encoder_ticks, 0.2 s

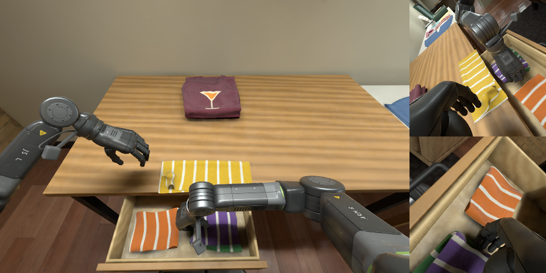R joints 50 16 -91 109 46 -77 3, 258 30 722, 1 -39 -92, 0 92 -39, 54, tips 15 12 125, 21 81 125, 4 81 126, -12 81 122, -28 83 109. L joints 38 53 -25 111 -85 90 131, 395 234 923, 0 0 -100, 0 100 0, 53, tips 15 -12 124, 21 -81 125, 4 -81 125, -12 -82 122, -28 -83 109. Torso joints 285. Base. Head 0 46. Camera 111 4 1375, 65 0 -76, 0 -100 0
2621,2234,1013,3291,2569,1171,2080,54,15,12,125,21,81,125,4,81,126,-12,81,122,-28,83,109,2479,2654,1758,3308,1081,3071,3537,53,15,-12,124,21,-81,125,4,-81,125,-12,-82,122,-28,-83,109,285,0,0,2048,2048,2569

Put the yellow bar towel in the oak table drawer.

2623,2234,1015,3294,2571,1168,2080,54,15,12,124,21,81,125,4,81,125,-12,81,122,-28,82,109,2479,2654,1758,3308,1081,3071,3537,54,15,-13,124,20,-81,126,4,-80,125,-13,-81,122,-28,-83,109,285,0,0,2048,2048,2569
